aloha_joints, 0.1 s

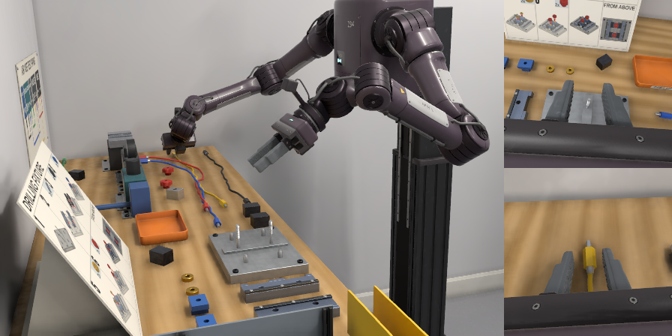R joints 41 42 -49 61 -40 -87 -37, 567 -523 879, 6 -83 -56, -100 -8 0, 34. L joints -11 38 34 119 -63 -36 -112, 521 419 1058, 82 0 -58, 0 -100 0, 34. Torso joints 789. Base. Camera 826 1514 1358, -25 -93 -26, -96 27 -4
[-0.189, 0.660, 0.601, 2.079, -1.092, -0.620, -1.958, 0.31, 0.722, 0.733, -0.853, 1.066, -0.694, -1.511, -0.640, 0.31, 0.789, 0.000, 0.000, 0.000]

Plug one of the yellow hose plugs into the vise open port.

[-0.190, 0.659, 0.602, 2.079, -1.092, -0.620, -1.958, 0.31, 0.737, 0.730, -0.906, 1.024, -0.660, -1.464, -0.640, 0.31, 0.789, 0.000, 0.000, 0.000]
